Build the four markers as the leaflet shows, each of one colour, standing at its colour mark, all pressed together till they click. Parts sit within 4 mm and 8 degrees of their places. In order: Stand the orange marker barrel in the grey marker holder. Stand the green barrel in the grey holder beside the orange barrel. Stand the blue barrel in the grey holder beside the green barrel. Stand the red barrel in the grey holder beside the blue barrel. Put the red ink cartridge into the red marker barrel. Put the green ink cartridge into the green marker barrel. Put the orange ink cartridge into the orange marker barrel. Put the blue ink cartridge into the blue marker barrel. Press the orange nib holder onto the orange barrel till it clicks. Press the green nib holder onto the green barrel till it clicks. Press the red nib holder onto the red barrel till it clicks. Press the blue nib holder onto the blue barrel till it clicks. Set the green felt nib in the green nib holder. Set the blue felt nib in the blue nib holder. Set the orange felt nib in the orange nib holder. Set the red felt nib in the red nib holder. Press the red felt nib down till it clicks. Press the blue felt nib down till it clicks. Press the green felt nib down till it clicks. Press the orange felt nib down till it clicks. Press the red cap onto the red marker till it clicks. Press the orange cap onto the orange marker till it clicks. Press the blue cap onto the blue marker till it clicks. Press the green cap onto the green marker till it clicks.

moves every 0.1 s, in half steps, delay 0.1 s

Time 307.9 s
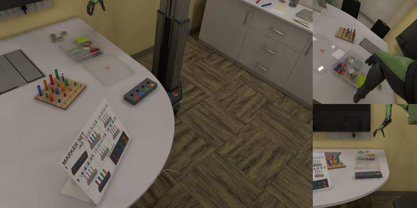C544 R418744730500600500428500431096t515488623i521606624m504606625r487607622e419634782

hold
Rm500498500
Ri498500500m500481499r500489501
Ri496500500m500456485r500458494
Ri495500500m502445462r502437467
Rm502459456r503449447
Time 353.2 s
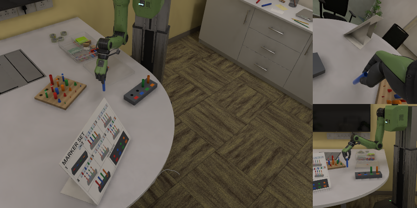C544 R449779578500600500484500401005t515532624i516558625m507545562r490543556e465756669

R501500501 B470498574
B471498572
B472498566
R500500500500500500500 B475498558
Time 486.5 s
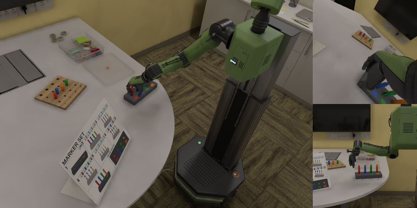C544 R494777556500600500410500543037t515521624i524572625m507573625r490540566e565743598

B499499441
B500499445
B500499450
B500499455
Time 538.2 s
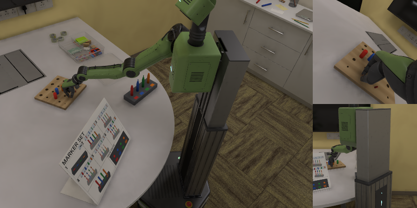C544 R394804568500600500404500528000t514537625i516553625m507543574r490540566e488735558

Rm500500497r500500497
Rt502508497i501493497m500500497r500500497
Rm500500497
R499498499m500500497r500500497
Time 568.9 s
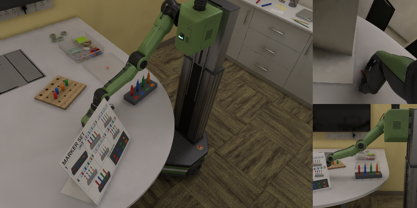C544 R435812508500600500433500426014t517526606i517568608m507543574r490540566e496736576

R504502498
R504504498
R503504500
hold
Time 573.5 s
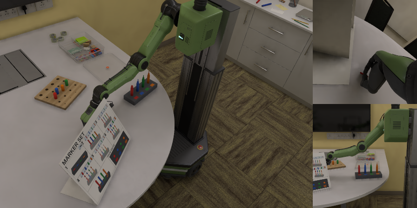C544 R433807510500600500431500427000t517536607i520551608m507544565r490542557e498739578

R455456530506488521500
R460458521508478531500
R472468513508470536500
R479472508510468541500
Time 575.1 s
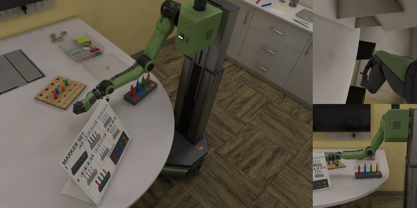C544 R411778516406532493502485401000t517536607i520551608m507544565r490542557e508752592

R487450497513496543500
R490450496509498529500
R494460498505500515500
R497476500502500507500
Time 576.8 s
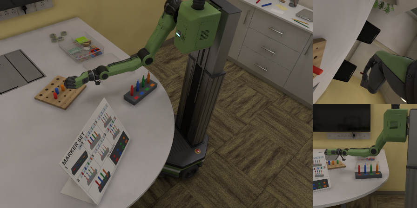C544 R392765562402505517482495402000t517536607i520551608m507544565r490542557e507752609

B500500423
B500500421
R503500500 B500500421
B500500422
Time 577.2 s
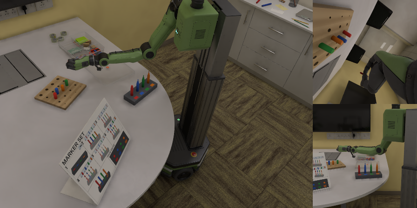C544 R388765607409505540460495409000t517536607i520551608m507544565r490542557e511752626

B500500424
B500500428
B500500434
B500500441
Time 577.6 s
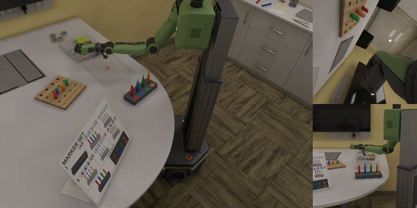C544 R395765651420505560440495420000t517536607i520551608m507544565r490542557e519752641

R499500499 B500500448
B500500457
B500500466
B500500476
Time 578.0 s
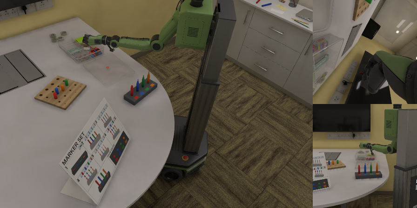C544 R404765678430505571429495430000t517536607i520551608m507544565r490542557e526752651

R499500499 B500500486
R498500496 B500500494
B497500493
B493500484
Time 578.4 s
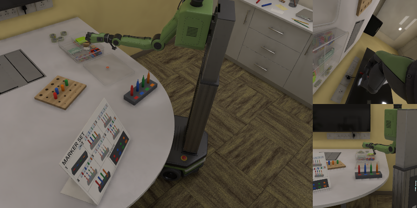C544 R407765684432505574426495433000t517536607i520551608m507544565r490542557e528752653

R503498503 B488500474
R504496504 B484501464
B481501455
R503498500 B477501448
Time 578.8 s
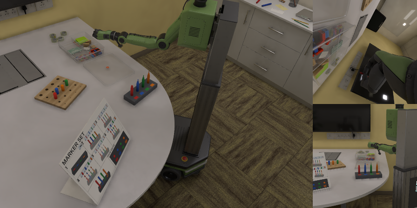C544 R421765699440505580420495440000t517536607i520551608m507544565r490542557e537752656

R501500499 B474501441
R503500500 B471502434
B469502429
B468502426
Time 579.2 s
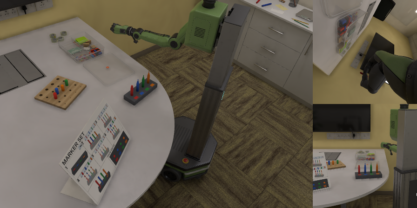C544 R454765724456505590410495456000t517536607i520551608m507544565r490542557e559752660

R501498499 B467503423
B465503420
B465503422
B466503423
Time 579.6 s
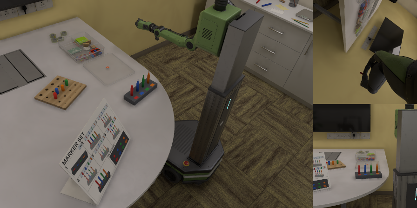C544 R501765747478505598402495479000t517536607i520551608m507544565r490542557e588752660

B467503425
B468502429
B470502434
B473502437
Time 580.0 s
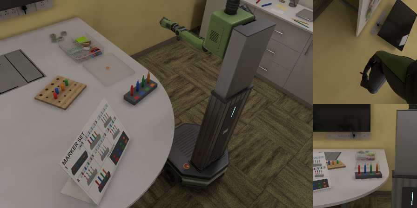C544 R550765756501505600400495501000t517536606i520551608m507544565r490542557e615752652

R499500501 B476502444
B479502453
Rt502504498 B483501461
R497500500 B487501470
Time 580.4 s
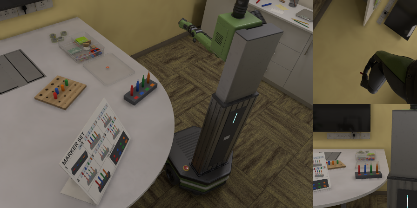C544 R586765757517505598402495518000t517536607i520551608m507544565r490542557e633752642

B491501478
R499502501 B495501487
R499502501 B498501496
B497501505
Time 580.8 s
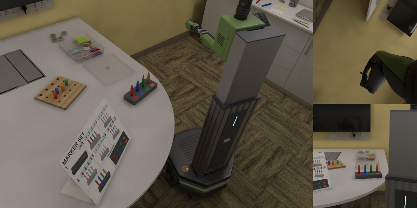C544 R597765755522505597403495523000t518536607i520551608m507544565r490542557e640752638

R499500501 B495501515
B492501525
R499498499 B488500534
R497500497 B485500542
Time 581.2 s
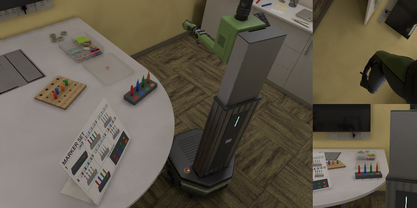C544 R588765751518505598402495518000t518536607i520551608m507544565r490542557e638752636

B483500550
B480500558
R500500500 B478499566
R499498499 B476499573
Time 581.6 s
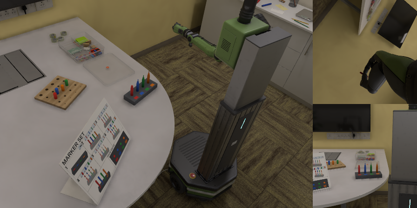C544 R565765737503505600400495503000t518536607i520551608m507544565r490542557e632752630

B474499577
B472498582
B471498587
B471497588
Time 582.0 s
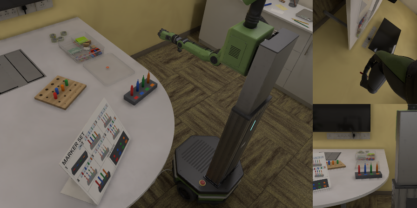C544 R535765709481505598402495481000t518536607i520551608m507544565r490542557e623752620

R499500499 B470497590
B470497588
B470497586
B471497585
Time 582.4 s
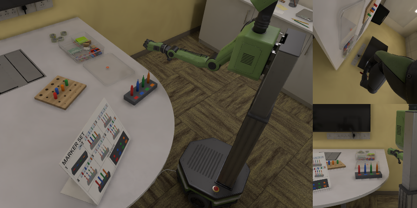C544 R507765670457505590410495457000t518536607i520551608m507544565r490542557e615752606

B471497582
R500500500 B472497577
B474497572
B476497566
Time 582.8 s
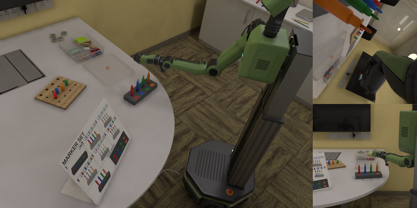C544 R492765627437505577423495437000t518536607i520551608m507544565r490542557e612752592

B478498559
R500500500 B481498551
R501500501 B484498545
B486498538
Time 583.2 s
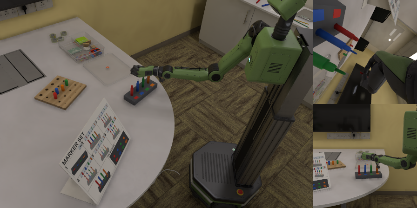C544 R488765595424505565435495424000t518536607i520551608m507544565r490542557e612752580

R499502501 B489498529
B492499521
R499500501 B495499513
R500500503
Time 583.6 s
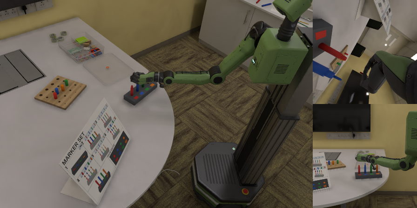C544 R488765579419505558441495419000t518536607i520551608m507544565r490542557e613752574

Rt500504498
hold
hold
hold
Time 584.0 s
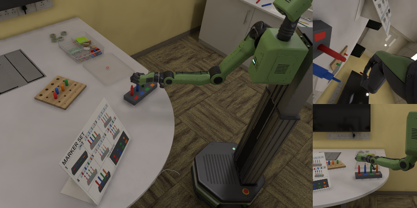C544 R488765579419505558442495419000t518536607i520551608m507544565r490542557e613752574

R499508492501500496500 B500500500
R499516483501498493500
R498524487501498493500
R498530496502500491500
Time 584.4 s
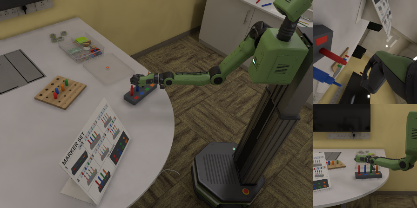C544 R488767577419507558442497419000t518536607i520551608m507544565r490542557e613752573

R499532499502500491500
R499530499501500493500
R499526499499500492500
R500522500501500490500
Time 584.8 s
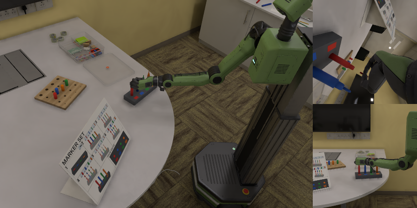C544 R487774577419511558442501418000t518536607i520551608m507544565r490542557e611751573

R500516500
R500510500
hold
R500502500
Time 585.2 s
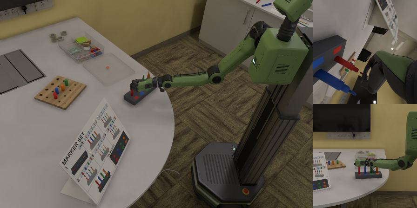C544 R487778577419514558442504418000t518536607i520551608m507544565r490542557e610750573

hold
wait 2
R499502499
hold
R499504499
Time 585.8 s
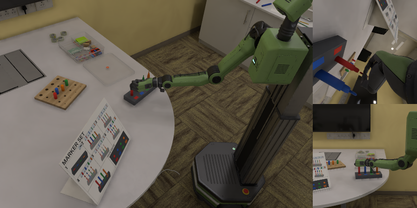C544 R487778577419514558442504418000t518536607i520551608m507544565r490542557e610750573

hold
R501506499
R501506499
R500508500
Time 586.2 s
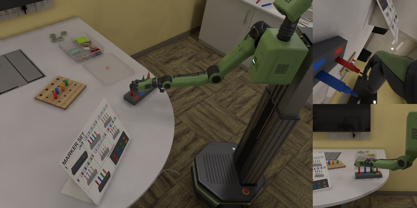C544 R487779577419514558442504418000t518536607i520551608m507544565r490542557e610750573

R500506500
R500508500
R500508500
R500504500
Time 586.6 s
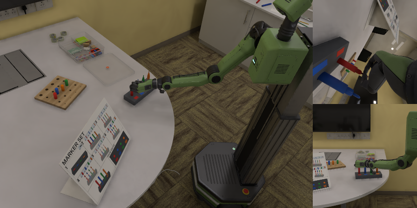C544 R487780577419514558442504418000t518536607i520551608m507544565r490542557e609749573

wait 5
Rt499503498i500497498
R500498500t500501500i500499500
R500496500t500499500i500501500
R500492500t500497500i500502500
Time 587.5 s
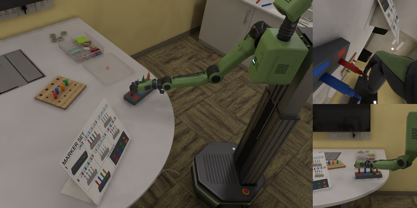C544 R487781577419514558442504418000t518536607i519551608m507544565r490542557e609749573

R500480500t500496500i500504500
R501466499499500499500t500491501i499512500m500499503r500499503
R507458504484504491500t499489500i498517499m500500506r500499505
R515460510468508482500t499492501m500500506r500499505
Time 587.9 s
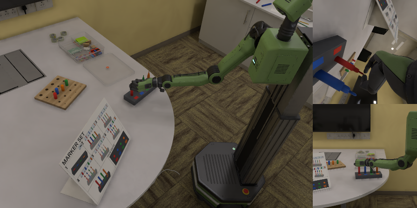C544 R487777577419514557442504418004t518531607i519556608m507544565r490542557e610750572

R519472514459510477500t499497500m499500506r500499505
R518486513457514476500i499502500r500499504
R515492513459516474500t500500499
R513494512462518474500m500500501r500500502
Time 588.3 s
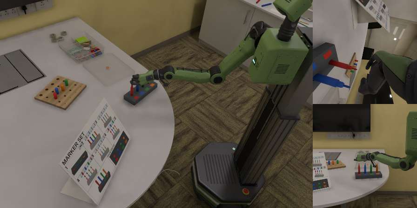C544 R491772579428543555436491424017t517524607i517570607m506544573r490540564e613752574

R512494511462520474500
R511496512462522474500
R509498514463524475500
R509498511463526475500
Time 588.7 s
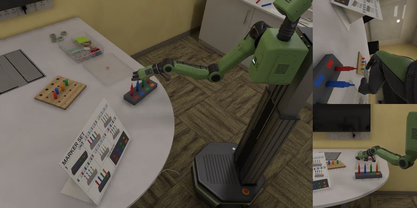C544 R495772581448571548423484438018t517524606i517570607m506544574r490540566e609749577

R509500511465528477500
R509500511466530478500
R509500511466532478500
R509502511468534479500
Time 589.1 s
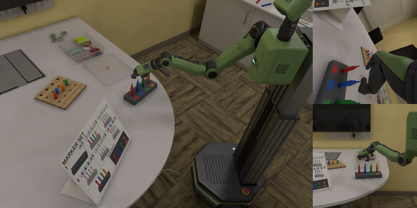C544 R498772583471589535409485461018t517524606i517570607m506544574r490540566e604746579

R509502514468536482500
R511502512469538483500
R512502513471540488500
R515506516472540489500
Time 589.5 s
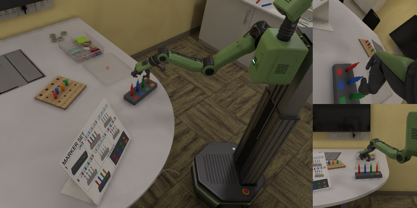C544 R501773585491598517401493490018t517524606i517570607m506544574r490540566e600742582

R522510517478534491500
R527510518486528495500
R521506513491516498500
hold
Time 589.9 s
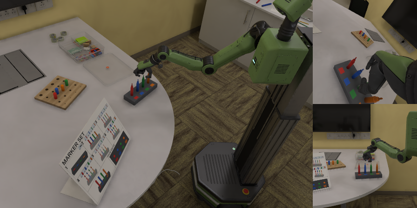C544 R505775588500600501401500517018t517524606i517570607m506544574r490540566e601743585

R500500500
hold
hold
Rt513507503i499508505m500500506r500500501
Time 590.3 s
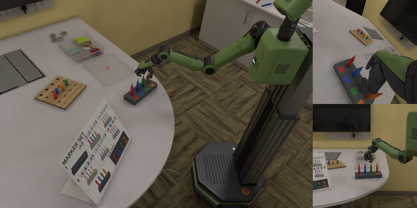C544 R506775588500600500402500519018t517524606i517570607m506544574r490540566e602743585

Rt536524500i500528510m499510532r500499516
Rt547543489i502554502m497553551r497525548
Rt536556475i509560486m498597528r493577547
Rt507557467i509538485m500597494r493598516
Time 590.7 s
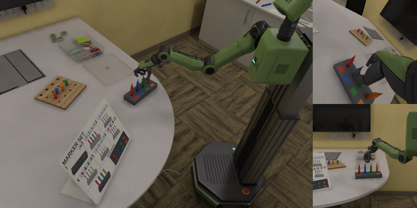C544 R506775588500600500402500519018t552545608i516600618m505555609r490540588e602743585

Rt490541474i507516489m501558476r496574487
Ri504507493
Rt492506497m500505494r500510491
Rt506496502r500507493
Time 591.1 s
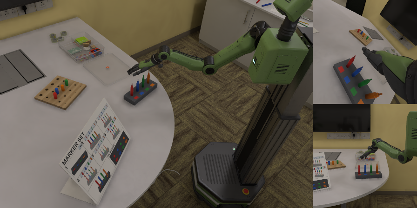C544 R506775588500600500402500519028t560603573i526640601m504651604r483638604e602743585

Rt508496501
Rt508496501
Rt508496499
Rt508496498
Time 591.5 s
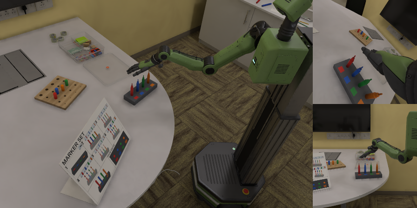C544 R506775588500600500402500519033t565600574i527643597m504653602r483645597e602743585

Rt507497498
Rt506497499
Rt505497499
Rt506496499
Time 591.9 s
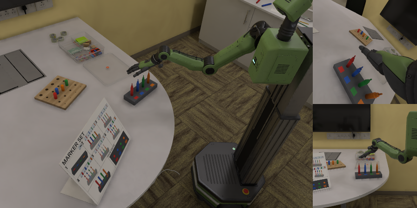C544 R506775588500600500402500519038t573595573i527643597m504653602r483645597e602743585

Rt507496499
Rt507494500
Rt507494500
Rt504497500
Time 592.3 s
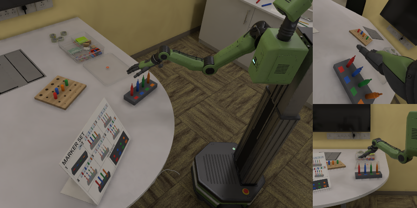C544 R506775588500600500402500519043t581590572i527643597m504653602r483645597e602743585

Rt504496500
Rt506495498 B508500504
Rt507495497 B523500511
Rt507494499 B538501518
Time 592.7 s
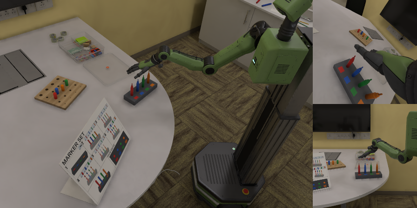C544 R506775588500600500402500519048t587585572i527643597m504653602r483645597e601743585

Rt506494499 B549501524
R491506498t506494497 B554501526
Rt506495496 B555501527
Rt506494497 B551501525
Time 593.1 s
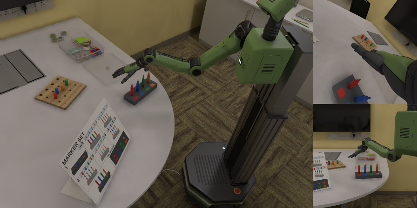C544 R482776576500600500401500512055t595578569i527643597m504653602r483645597e578743579

Rt506493498 B542501520
Rt506493498 B528501514
Rt505494497 B512500506
Rt505494496
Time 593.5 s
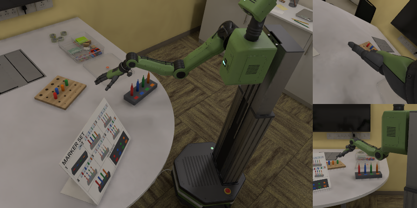C544 R460776562501600500400501506063t602570565i527643597m504653602r483645597e557743572

Rt504495497
Rt505493497
Rt505493497
Rt504493497
